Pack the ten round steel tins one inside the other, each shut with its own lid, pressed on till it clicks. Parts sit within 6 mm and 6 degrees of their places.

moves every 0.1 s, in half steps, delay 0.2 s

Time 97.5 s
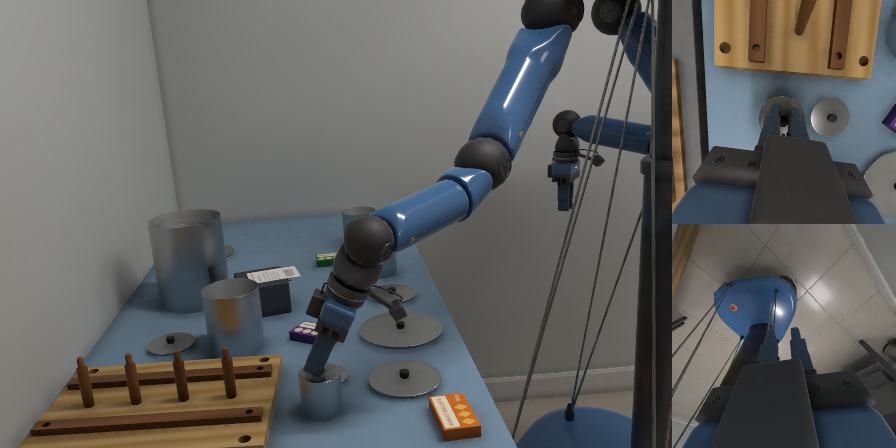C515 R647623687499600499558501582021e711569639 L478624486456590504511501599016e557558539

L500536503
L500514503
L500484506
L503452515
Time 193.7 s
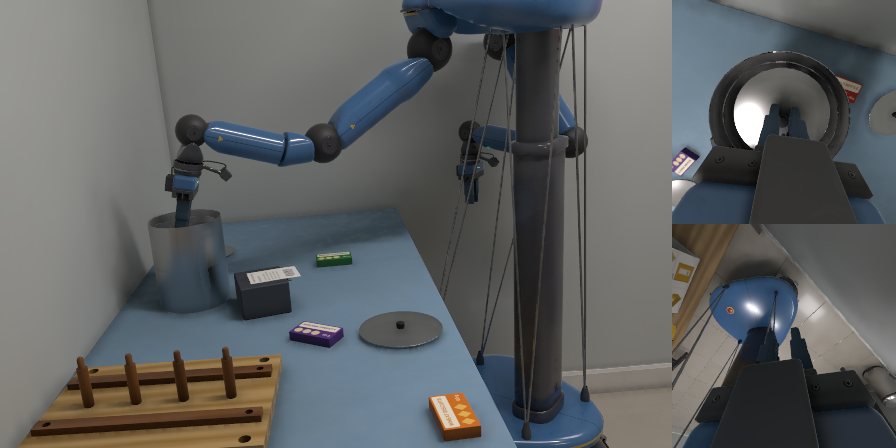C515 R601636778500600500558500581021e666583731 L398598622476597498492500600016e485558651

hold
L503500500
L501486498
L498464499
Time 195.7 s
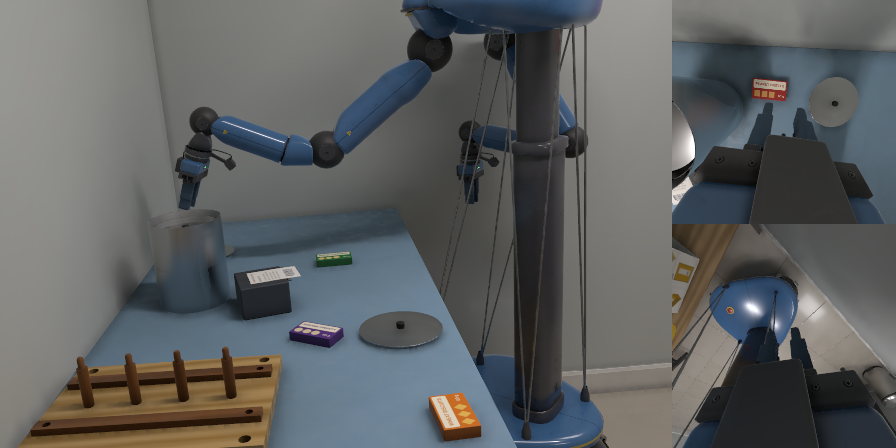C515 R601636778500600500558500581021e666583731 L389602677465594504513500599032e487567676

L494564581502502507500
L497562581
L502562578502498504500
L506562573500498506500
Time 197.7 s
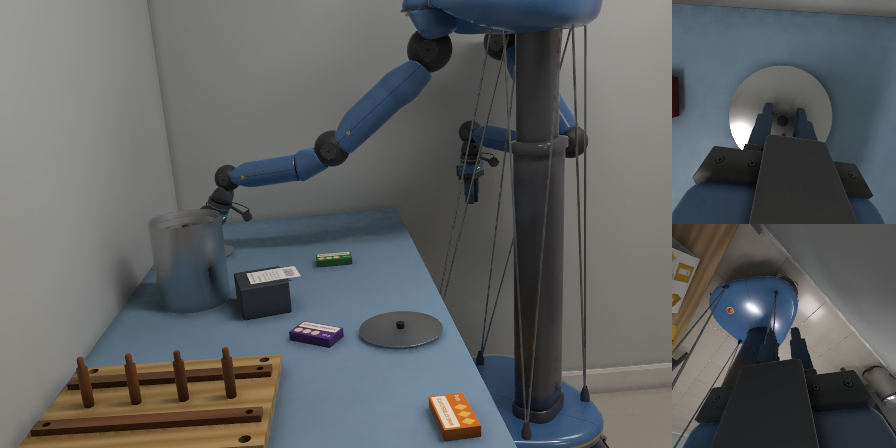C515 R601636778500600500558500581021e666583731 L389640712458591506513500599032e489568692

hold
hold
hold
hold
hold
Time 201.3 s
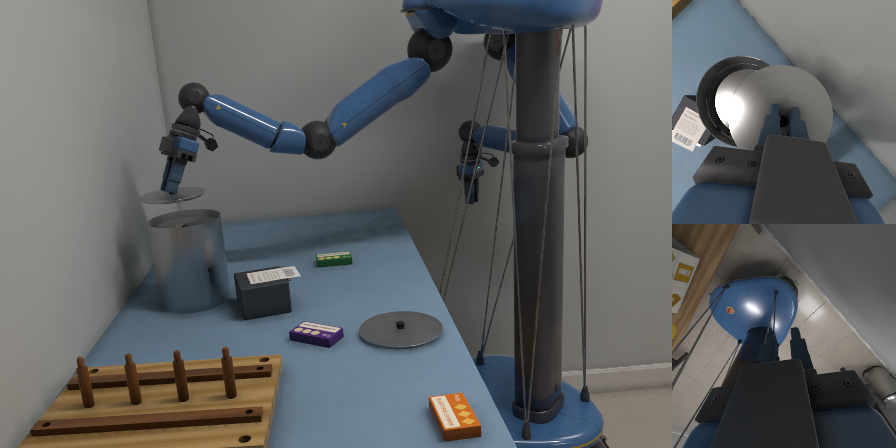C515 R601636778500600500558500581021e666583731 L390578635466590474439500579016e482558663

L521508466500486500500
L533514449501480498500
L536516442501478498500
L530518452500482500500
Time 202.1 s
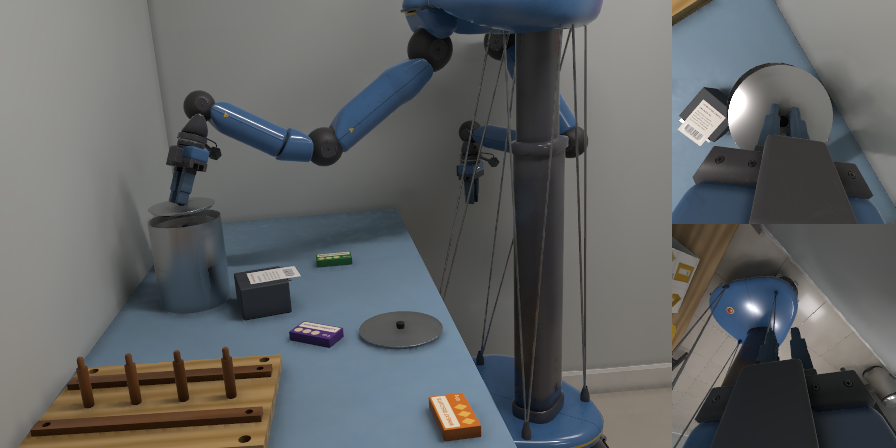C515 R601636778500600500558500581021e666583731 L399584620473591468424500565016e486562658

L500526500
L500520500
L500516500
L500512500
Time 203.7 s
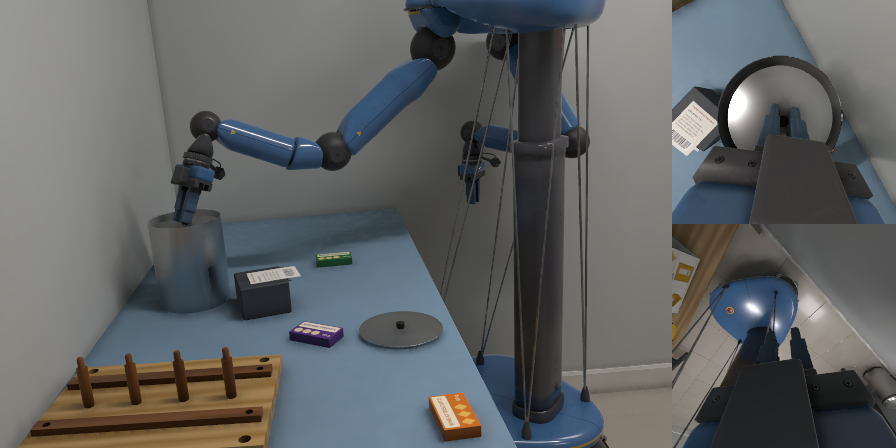C515 R602636778499600500558501581021e666583731 L399594620470589466424499565016e489566659

L500508500
L500494500
L500492500
L502490501
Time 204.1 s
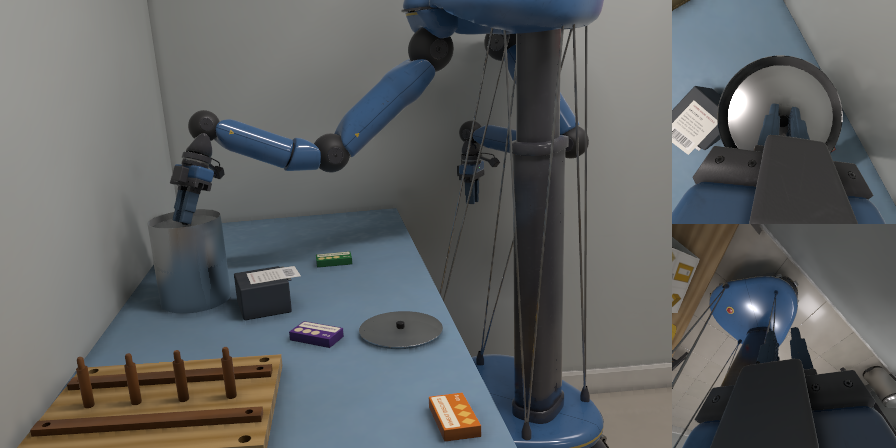C515 R601636778500600500558500581021e666583731 L399594620472591468424500565016e489566659

hold
hold
L502496501
hold
hold
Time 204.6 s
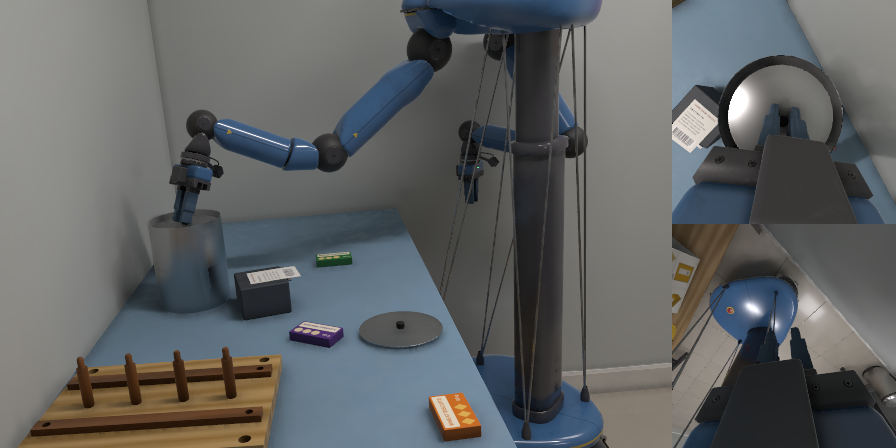C515 R601636778500600500558500581021e666583731 L399594620473591468424500565016e488565659

hold
L502498501
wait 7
L502498501500500500516
hold
hold
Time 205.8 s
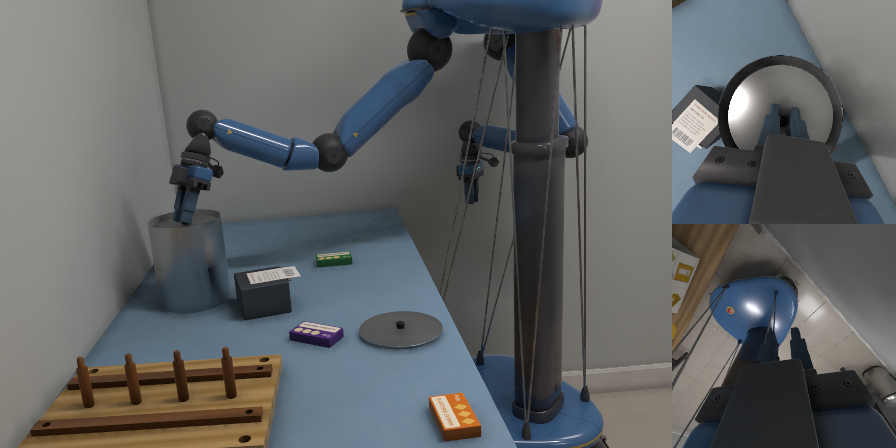C515 R601636778500600500558500581021e666583731 L399594620473591468424500565016e488565659

hold
hold
hold
L498498499
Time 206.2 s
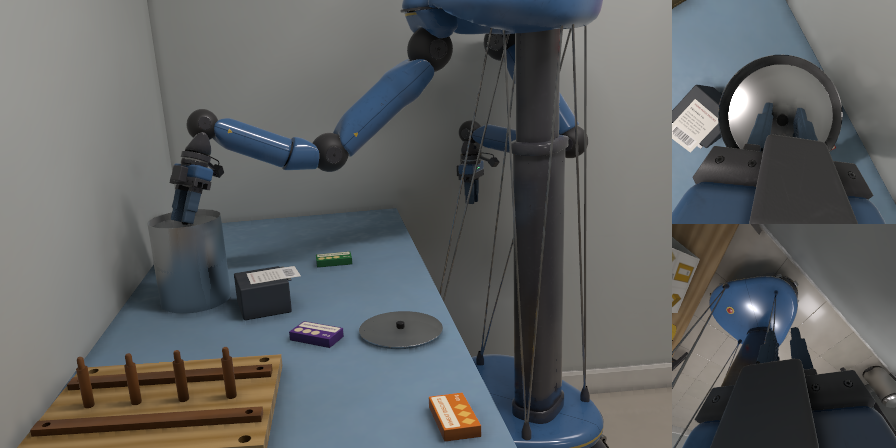C515 R601636778500600500558500581021e666583731 L399593620473591468424500565032e488565659

L498482499
L500462500
L504462498
L508470497
L527484484500498500500
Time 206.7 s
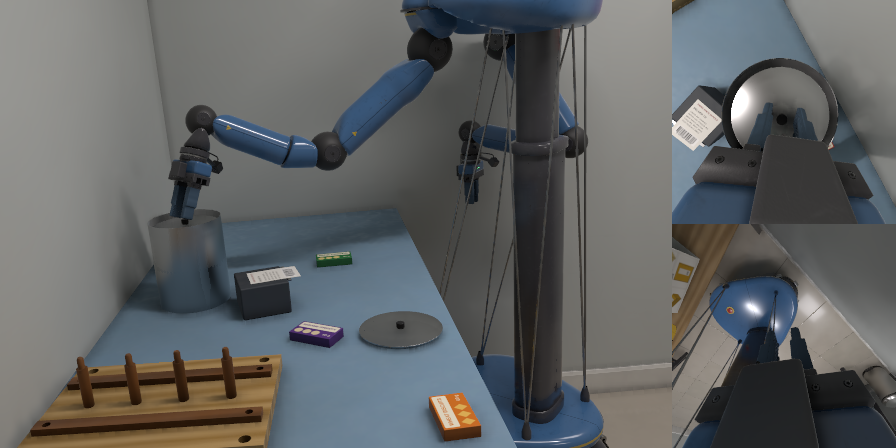C515 R601636778500600500558500581021e666583731 L399588620473591468424500565032e487564658

L549492471500496500500
L569498456500494500500
L584498448500494500500
L591502446500492500500
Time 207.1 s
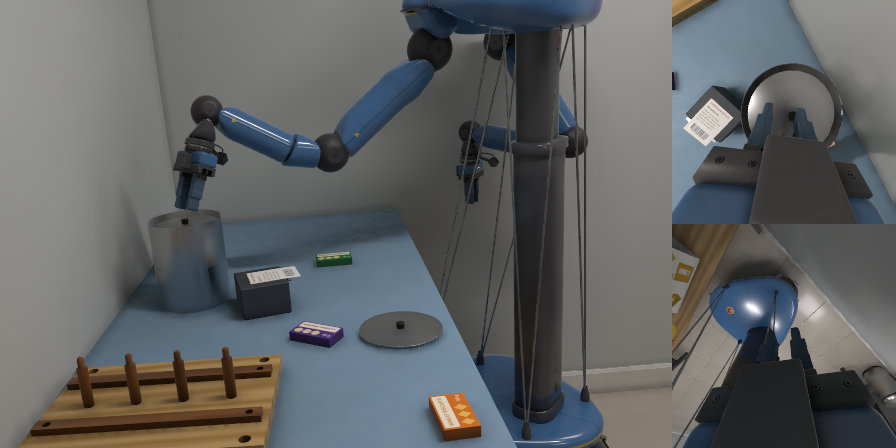C515 R601636778500600500558500581021e666583731 L409585614473591467422500563032e492569656

L591506449500490500500
L591512449500486497500
L589518447500484497500
L588524449500480500500
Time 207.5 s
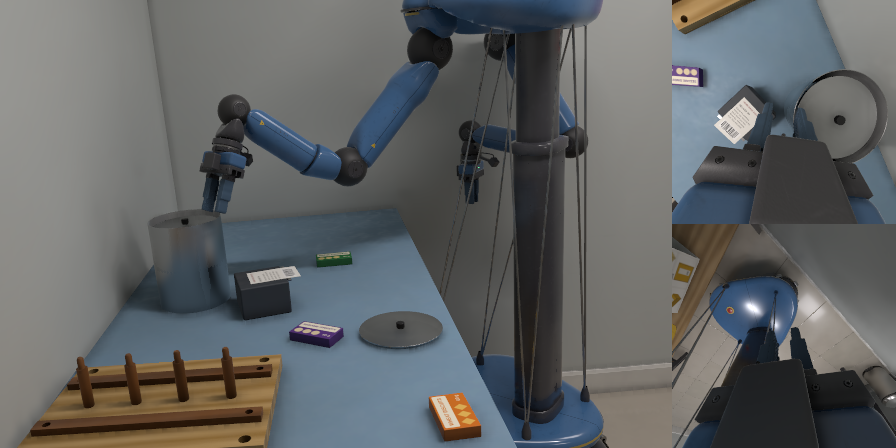C515 R601636778500600500558500581021e666583731 L427586603475591466418499558032e503577651

L590530450500476500500
L588536452498474499500
L587538453498472499500
L586542455498468499500
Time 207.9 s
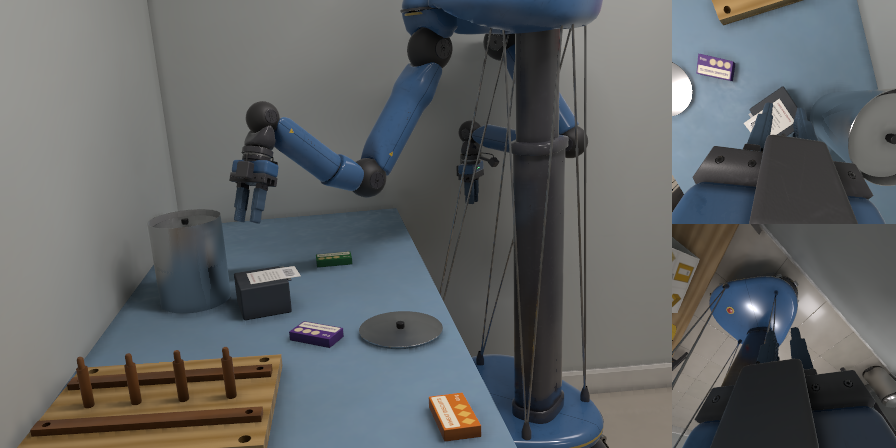C515 R601636778500600500558500581021e666583731 L449593591482591462409500542032e515584650

L586546455497468500500
L586548455499468502500
L584546456500468500500
L584546456498468499500
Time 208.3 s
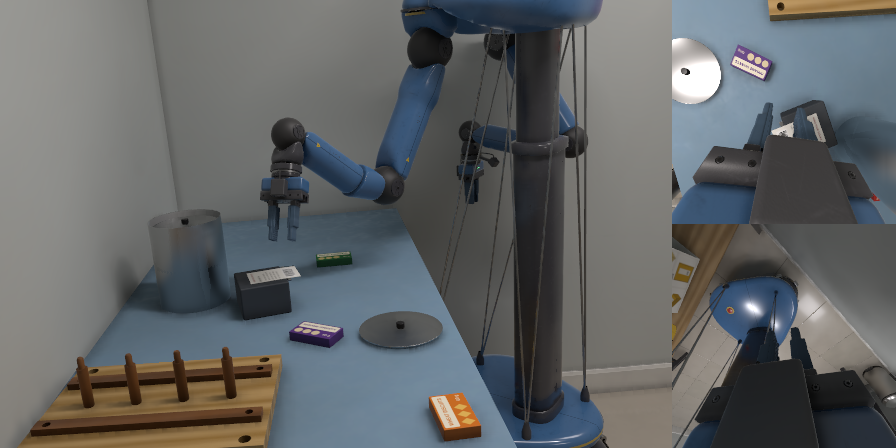C515 R601636778500600500558500581021e666583731 L468603581491590458402499519032e526589651

L584546456498470499500
L584546456500470500500
L584546456500472500500
L584546456500474500500
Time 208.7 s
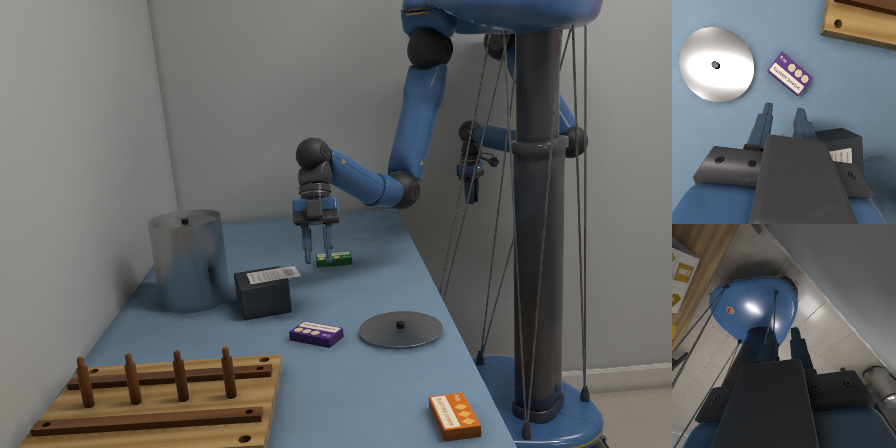C515 R601636778500600500558500581021e666583731 L484612572501590457400500498032e534592651

L584544456500474500500
L582544459501474498500
L578542461501476498500
L560534470500482500500
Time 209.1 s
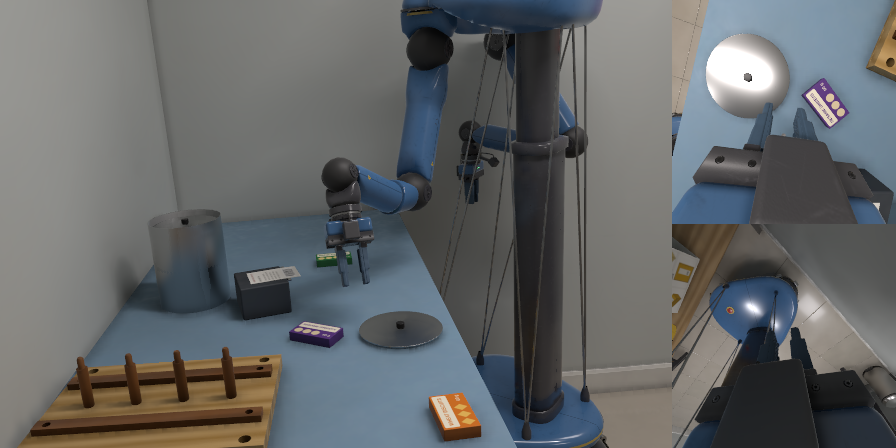C515 R601636778500600500558500581021e666583731 L503622562509590458403500478032e540593650

L541524480500488500500
L522512490
hold
hold
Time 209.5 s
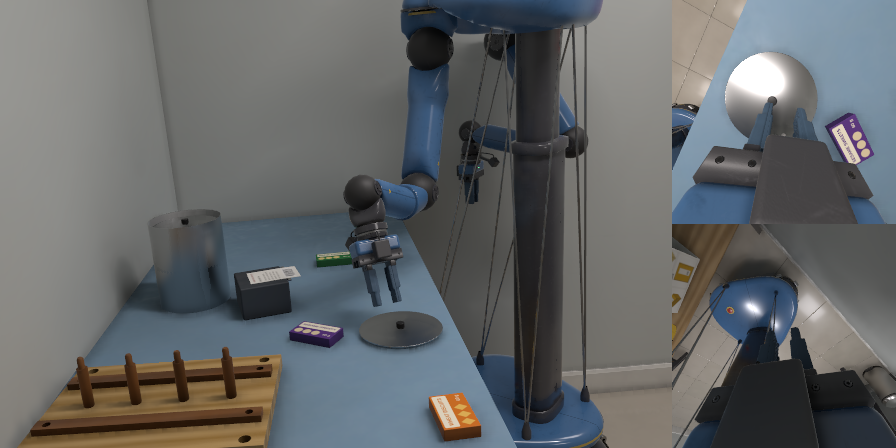C515 R601636778500600500558500581021e666583731 L515629556514591461406500466032e542593649

hold
hold
L511508493500502500500
L522516487500504500500
L523524485500504500500
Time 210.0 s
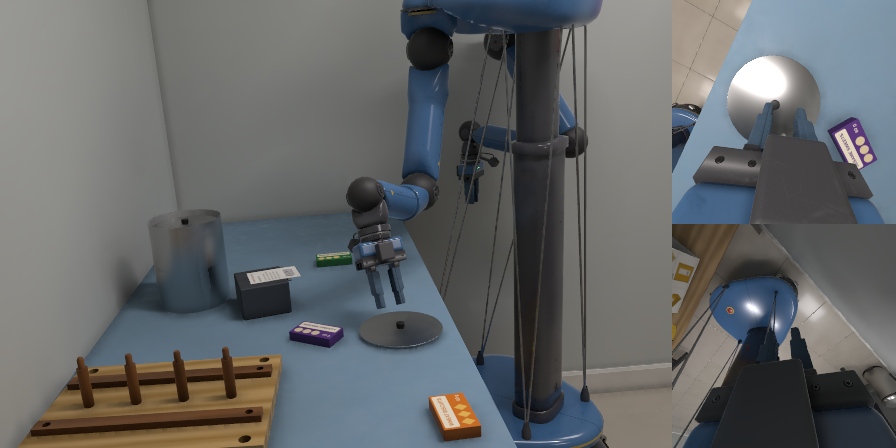C515 R601636778500600500558500581021e666583731 L515629556514591460406500466032e543593649

L516526487500504500500
L508528494
L503528497
L500524500
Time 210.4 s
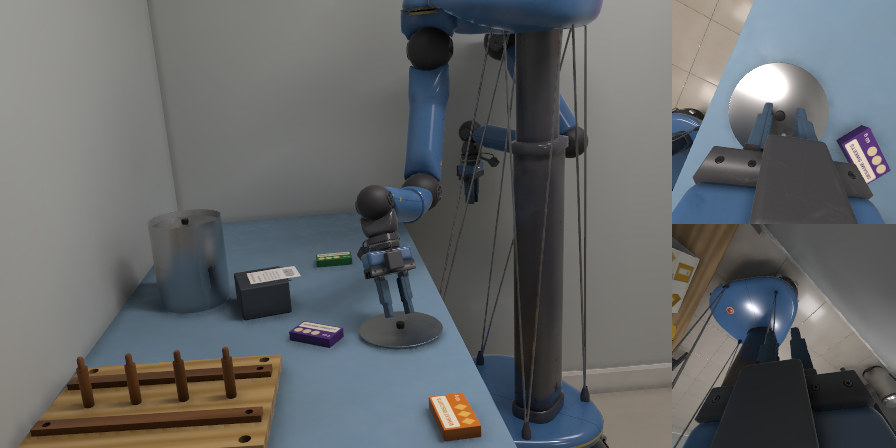C515 R601636778500600500558500581021e666583731 L520636553513591460405500469032e544594649

L500518500
L500510500
hold
L500502500500502500468
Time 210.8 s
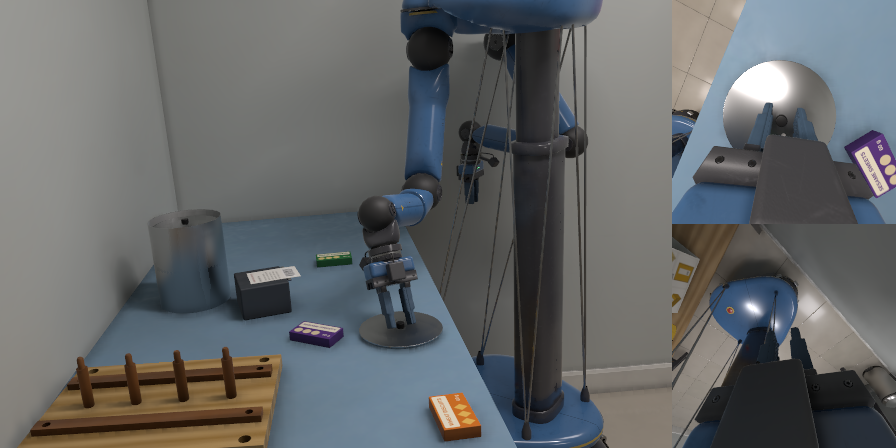C515 R601636778500600500558500581021e666583731 L520640553513591460405500469032e544594649

hold
L500502500500500500500
hold
hold
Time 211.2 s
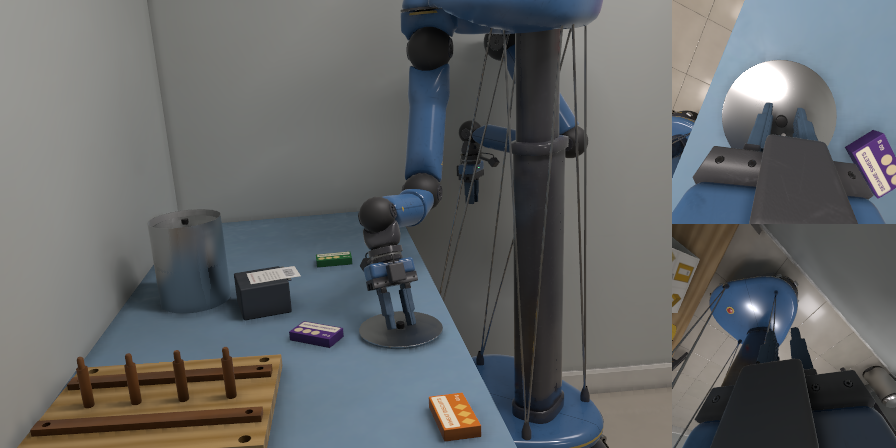C515 R601636778500600500558500581021e666583731 L520640553513591460405500470032e544594649

L502502501
hold
hold
hold
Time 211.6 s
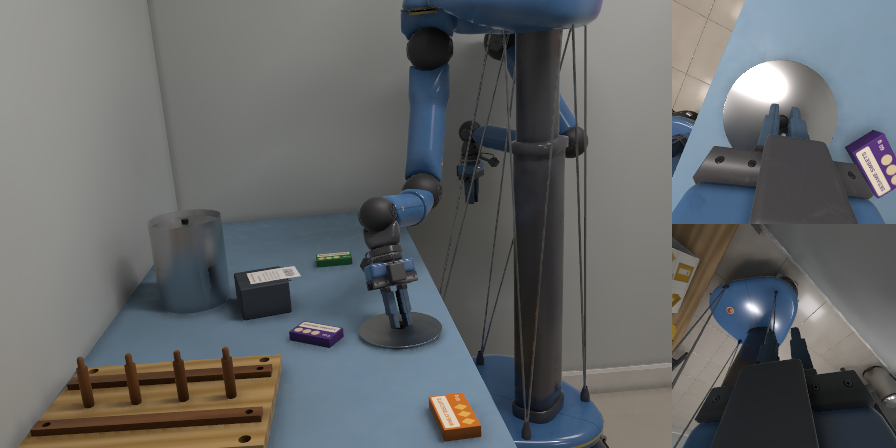C515 R601636778500600500558500581021e666583731 L520640553513591460405500469016e544594649

hold
L500484500
L499462502
L490432505500502500500
L481414510500504500500
L465412520500508500500
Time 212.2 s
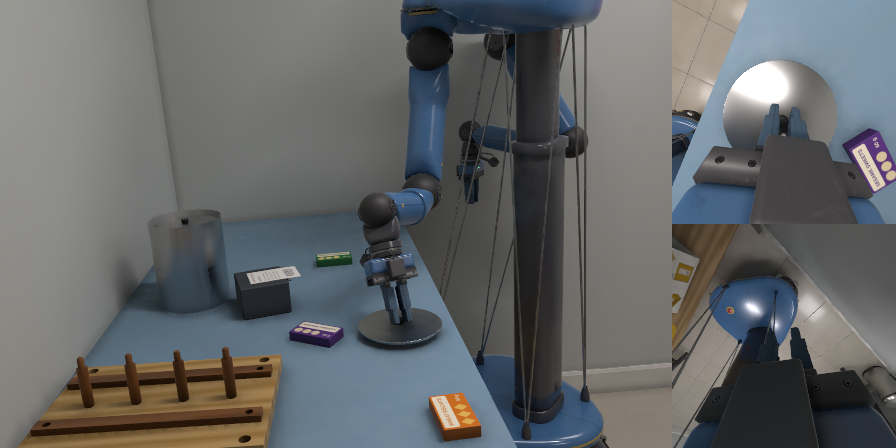C515 R601636778500600500558500581021e666583731 L519632553513591460405500470016e544594649

L448418530500512500500
L435432536500516500500
L425444541500518500500
L417454545500520500500
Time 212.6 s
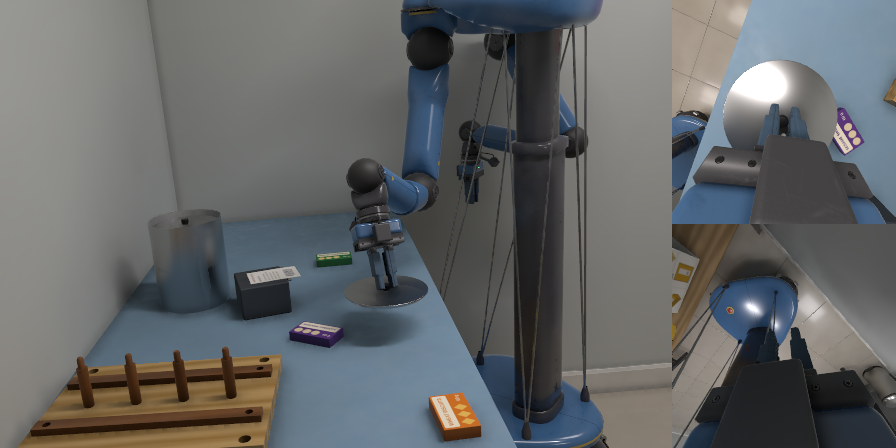C515 R601636778500600500558500581021e666583731 L508614559509591458402500479016e540593648

L414460548500520500500
L414464548500520500500
L413464547500520500500
L413464547502520501500
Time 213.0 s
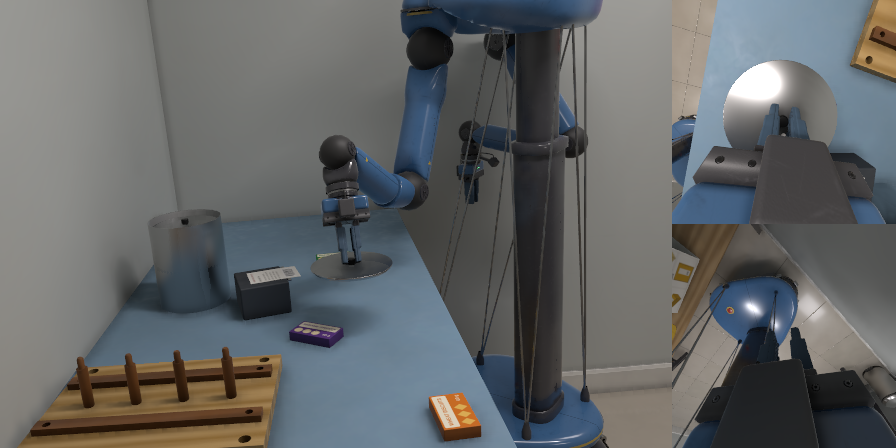C515 R601636778500600500558500581021e666583731 L492606569504590457400500492016e533591649

L414462545502520501500
L414464545500522500500
L413464544500522500500
L413462544500520500500
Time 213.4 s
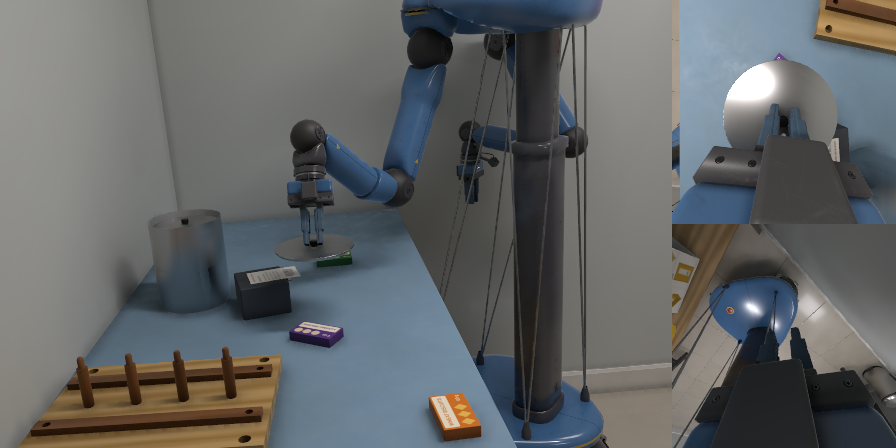C515 R601636778500600500558500581021e666583731 L473598579497591458400500507016e524588649

L414460542502520501500
L414462542502520501500
L413462544500520500500
L413464544500518500500
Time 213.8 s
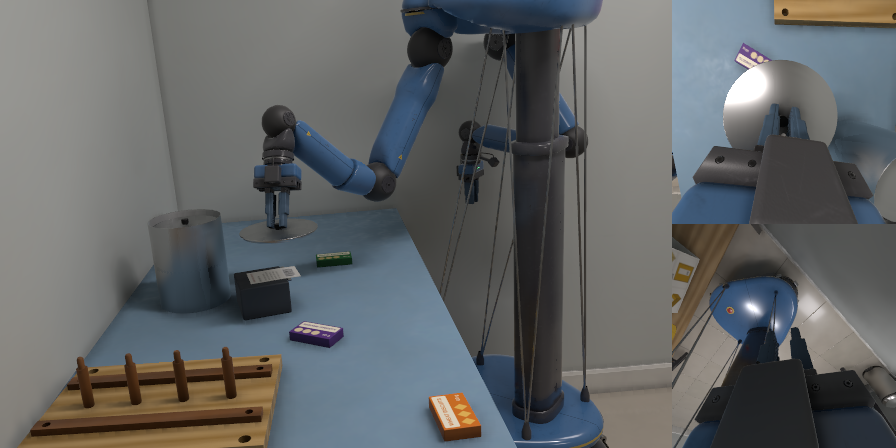C515 R601636778500600500558500581021e666583731 L453590588490591459403500523016e512582649

L413466544500514500500
L416468544500510500500
L421472543499508502500
L439478535
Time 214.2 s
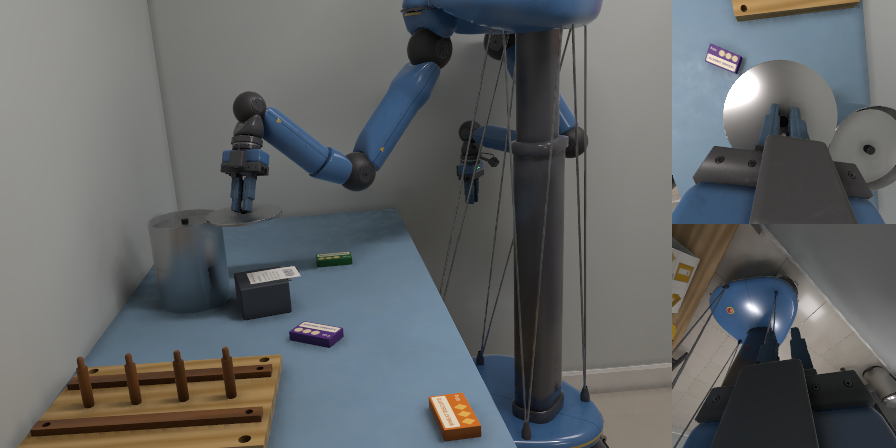C515 R601636778500600500558500581021e666583731 L432582600486591460406501535016e500574651

L459486523502502501500
L480492512
hold
hold
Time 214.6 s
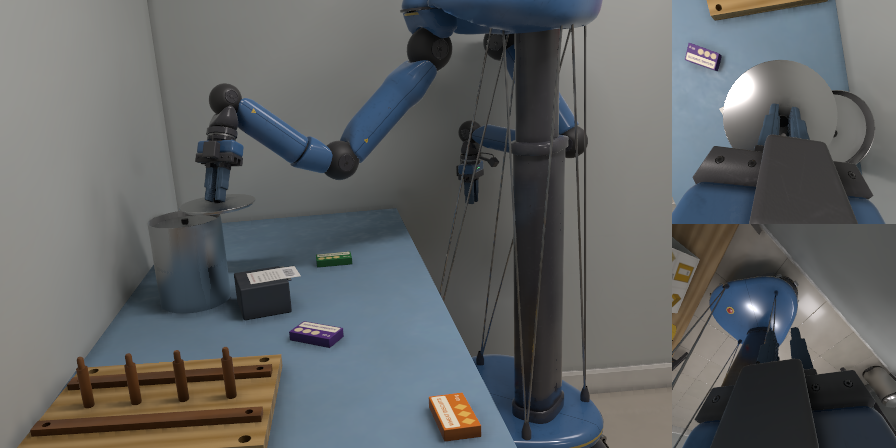C515 R601636778500600500558500581021e666583731 L422579605485591461407500537016e493569653

hold
L484500510500502500500
L465504523
L446504533499504502500
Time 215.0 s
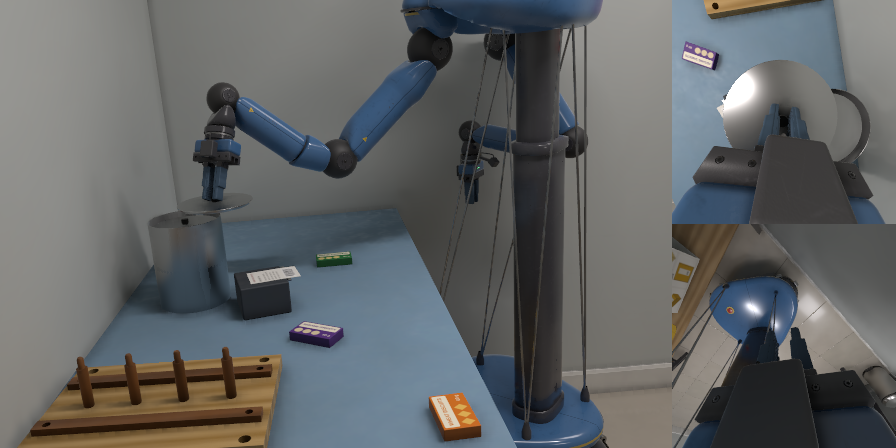C515 R601636778500600500558500581021e666583731 L421579605484591461407500537016e493568653

L434506538499506502500
L435508539500506500500
L446510536
L461512527500504500500
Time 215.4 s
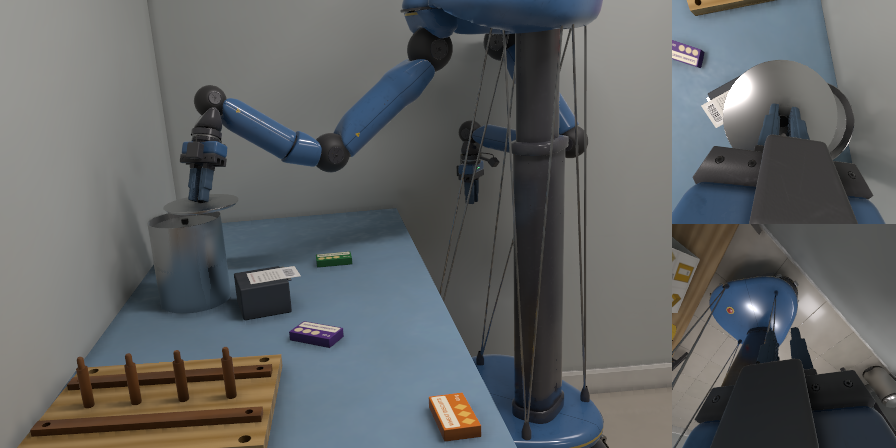C515 R601636778500600500558500581021e666583731 L407580614483591461409500541016e486562657

L471514522
L481518513
L491520508
L497520503
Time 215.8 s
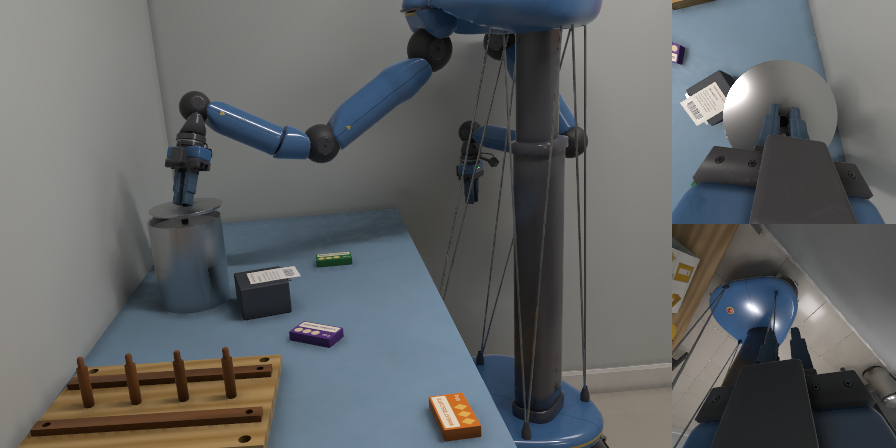C515 R601636778500600500558500581021e666583731 L400584619483591462409501542016e483559659

L500516500
L501514498
L501512498
L500512500
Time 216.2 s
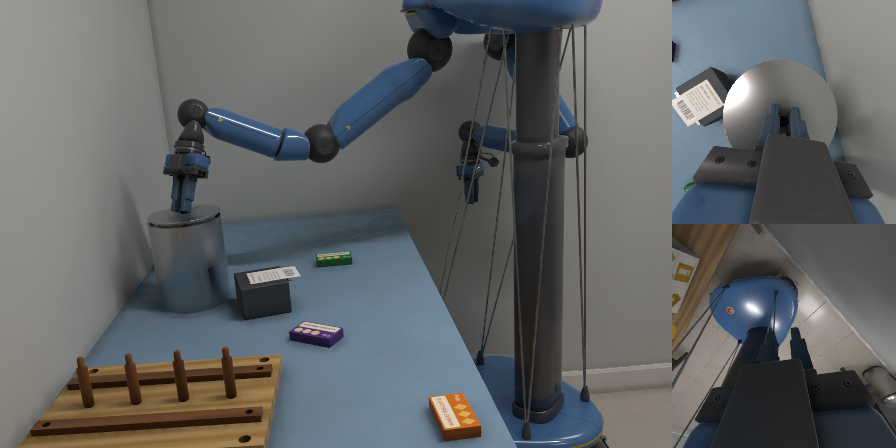C515 R601636778500600500558500581021e666583731 L400588619482591462409500542016e484560660

L502516501
L503522500
L503532500
L501546498
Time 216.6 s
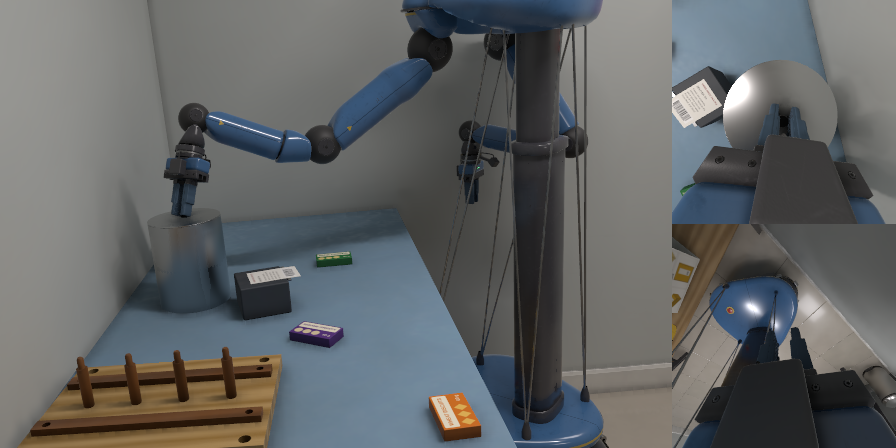C515 R601636778500600500558500581021e666583731 L400589619481590461409500542016e484560660

L501556498
L501558498
hold
hold
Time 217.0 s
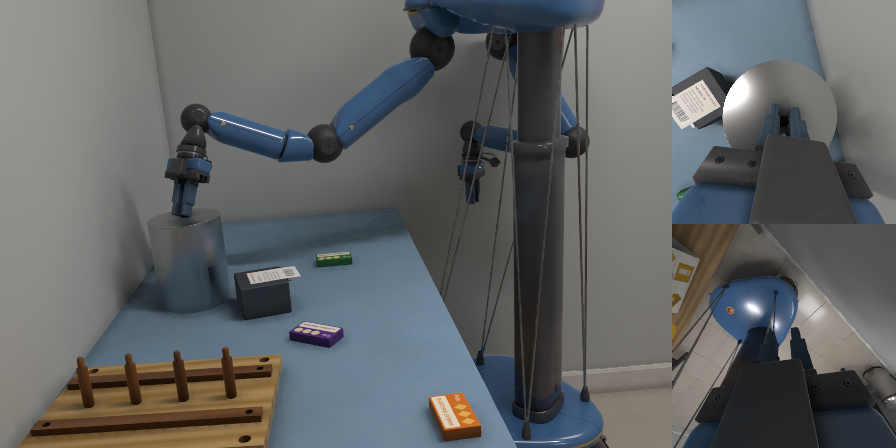C515 R602636778499600500558501581021e666583731 L400590619480589460409498542016e484561660

L501540498
L501524498
L501508498
L501494498
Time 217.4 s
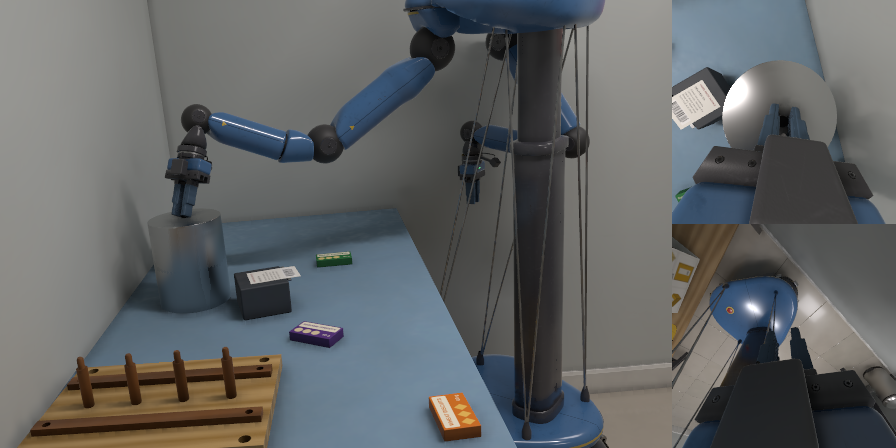C515 R601636778499600500558500581021e666583731 L400590619481590461409499542016e485561660

L501490498501500498500
hold
hold
L503496500
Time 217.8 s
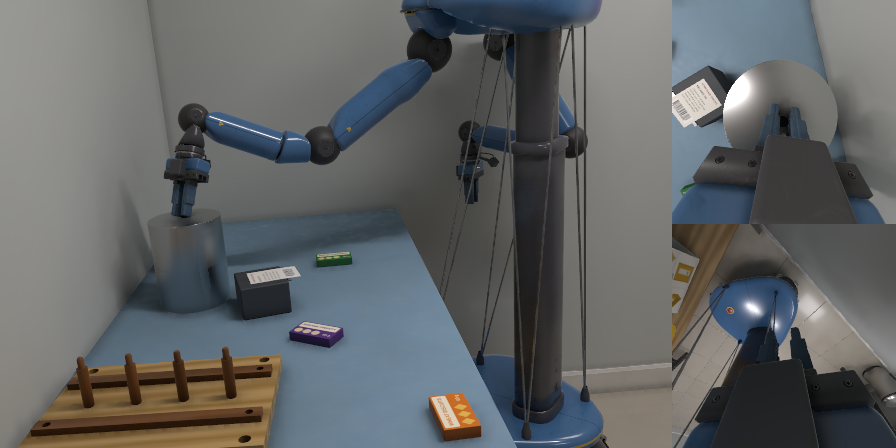C515 R601636778500600500558500581021e666583731 L400590619482591462409500542016e484561660

hold
L503496500500500500500
hold
L503496500500500500516
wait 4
